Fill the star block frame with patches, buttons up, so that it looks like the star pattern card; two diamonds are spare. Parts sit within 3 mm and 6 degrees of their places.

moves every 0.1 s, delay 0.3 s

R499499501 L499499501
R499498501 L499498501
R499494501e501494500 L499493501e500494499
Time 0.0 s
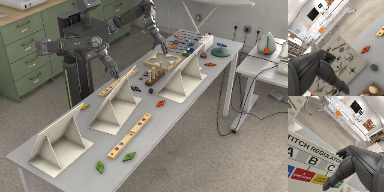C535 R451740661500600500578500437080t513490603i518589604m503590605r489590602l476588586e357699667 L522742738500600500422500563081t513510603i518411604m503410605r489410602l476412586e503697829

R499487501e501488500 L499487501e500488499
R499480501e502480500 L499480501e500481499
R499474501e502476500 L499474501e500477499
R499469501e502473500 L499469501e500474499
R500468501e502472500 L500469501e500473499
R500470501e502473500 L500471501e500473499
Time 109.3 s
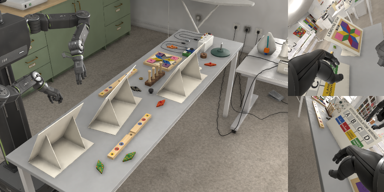C535 R363781647500600500599500513026t512520604i520559605m505559605r492533555l482533550e320721576 L402746649500600500475500597027t512480604i520441606m505441605r492466555l483467550e399691749

B497451500
B497455500
B497458500
B497462500
B498465500
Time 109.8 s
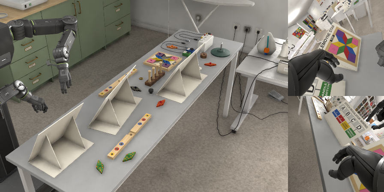C535 R347781625500600500599500513026t512520604i520559605m505559605r492533555l482533550e303721553 L386746627500600500475500597027t512480604i520441606m505441605r492466555l483467550e382691726

B498469499
B498473499
B499477500
B499480500
B499484500
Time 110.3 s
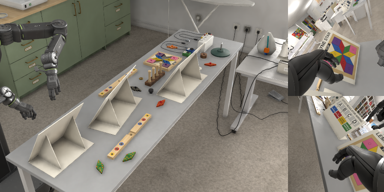C535 R335781610500600500599500513026t512520604i520559605m505559605r492533555l482533550e291721537 L374746611500600500475500597027t512480604i520441606m505441605r492466555l483467550e370691710

B499488500
B500492500
hold
B500498502
B501495506
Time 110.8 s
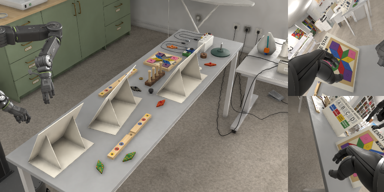C535 R330781603500600500599500513026t512520604i520559605m505559605r492533555l482533550e285721529 L369746604500600500475500597027t512480604i520441606m505441605r492466555l483467550e365691702

B502489512
B503483517
B504478522
B505472528
B506467533
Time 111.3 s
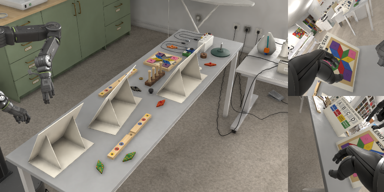C535 R330781602500600500599500515026t512520604i520559605m505559605r492533555l482533550e286721527 L369747605500600499472501596027t512480604i520441606m505441605r492466555l483467550e362691701

B507463538
B508459543
B510454548
B511449552
B511446556
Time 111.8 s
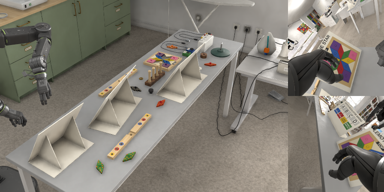C535 R327781595500600500596500527026t512520604i520559605m505559605r492533555l482533550e291721516 L365746602500600500462501592027t512480604i520441606m505441605r492466555l483467550e349691697

B512442559
B514439563
B515436566
R500500499 B515433569
B515431571
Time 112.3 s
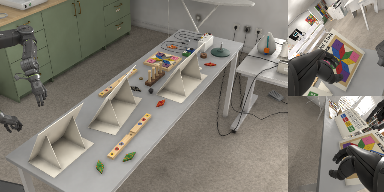C535 R324781583500600500589500545026t512520604i520559605m505559605r492533555l482533550e304721500 L360746598501600500444501583027t512480604i520441606m505441605r492466555l483467550e326691689

B516429574
B517428575
B517426576
B518426577
B518425578
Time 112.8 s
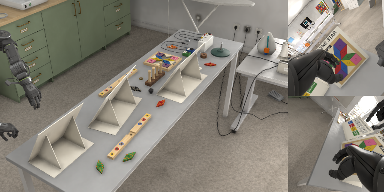C535 R324781568500600500574500567026t512520604i520559605m505559605r492533555l482533550e326721482 L355746591501600500424501565027t512480604i520441606m505441605r492466555l483467550e299691671

B518425577
B517426577
B517427576
B517427575
B516429573
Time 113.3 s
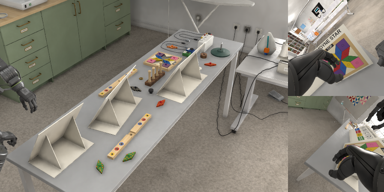C535 R329781551500600500553500585026t512520604i520559605m505559605r492533555l482533550e354721470 L352746583501600500409501541027t512480604i520441606m505441605r492466555l483467550e276691643

B515431571
B515434569
B515436567
B514439563
B512442559
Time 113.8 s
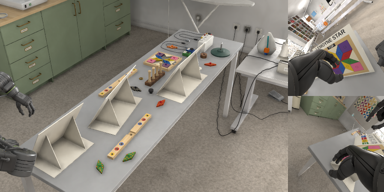C535 R337781538500600500528500596026t512520604i520559605m505559605r492533555l482533550e384721466 L351746574500600500401500516027t512480604i520441606m505441605r492466555l483467550e261691612

B511446556
B511450552
B510454548
B508458543
B507463538
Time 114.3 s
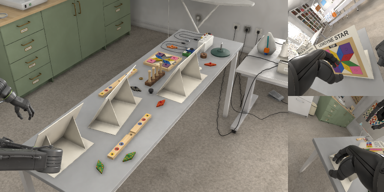C535 R347781528500600500504500600026t512520604i520559605m505559605r492533555l482533550e412721471 L352746566500600500400500492027t512480604i520441606m505441605r492466555l483467550e256691578

B506468533
B505473528
B504478522
B503483517
B502489512
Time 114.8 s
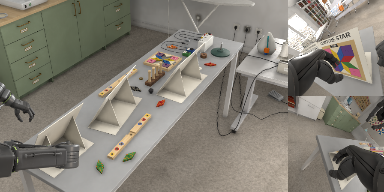C535 R353781524500600500492500600026t512520604i520559605m505559605r492533555l482533550e424721475 L354746562500600500402500479027t512480604i520441606m505441605r492466555l483467550e256691564

B501494506
B500497503
B499495505
B499490510
B498484516
